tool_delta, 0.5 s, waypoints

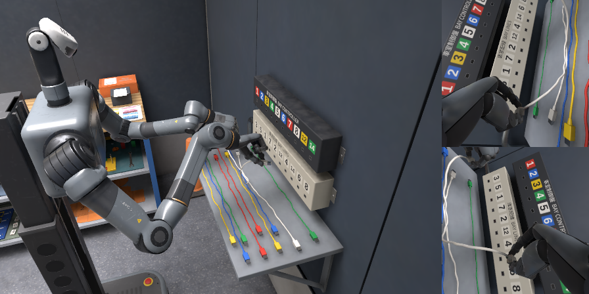R 117 664 921, 57 80 -19, 58 -23 78, 1, tips 12 33 124, 24 56 126, 6 45 64, -13 42 57. L 27 745 1235, 36 81 47, -92 21 33, 2, tips 16 -33 123, 25 -59 125, 6 -45 64, -13 -42 57. Base. Camera 870, -2 55 84, 100 4 0

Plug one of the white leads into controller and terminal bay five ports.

R532584419466515457499t506518495i499482493m500500500r500500500 L513454474532514543498t504484495i499515494m500500500r500500500 B500500500
